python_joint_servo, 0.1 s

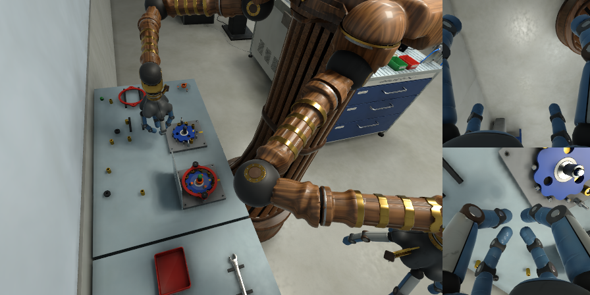R joints 50 79 -106 120 73 -82 -19, 556 -175 952, -1 0 -100, -1 100 0, 25, tips 0 -23 178, 23 0 179, 0 23 178, -22 0 179. L joints 16 75 82 126 -82 -106 -20, 212 687 1111, 0 0 -100, 50 -87 0, 195, tips 0 110 179, 110 0 179, 0 -110 179, -110 0 179. Torso joints 424. Base. Camera 744 600 1763, -37 -53 -77, -87 48 9
right.servo_j([0.874, 1.379, -1.844, 2.086, 1.270, -1.435, -0.326])
right.gripper.move(0.025)
right.move_thumb(0.000, -0.023, 0.178)
right.move_index(0.023, 0.000, 0.179)
right.move_middle(0.000, 0.023, 0.178)
right.move_ring(-0.022, 0.000, 0.179)
left.servo_j([0.275, 1.301, 1.426, 2.207, -1.429, -1.846, -0.352])
left.gripper.move(0.195)
left.move_thumb(0.000, 0.110, 0.179)
left.move_index(0.110, 0.000, 0.179)
left.move_middle(0.000, -0.110, 0.179)
left.move_ring(-0.110, 0.000, 0.179)
torso.move(0.424)
base.move(0.000, 0.000, 0.000)

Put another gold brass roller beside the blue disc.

right.servo_j([0.873, 1.400, -1.827, 1.960, 1.306, -1.406, -0.460])
right.move_thumb(0.000, -0.022, 0.179)
right.move_middle(0.000, 0.022, 0.179)
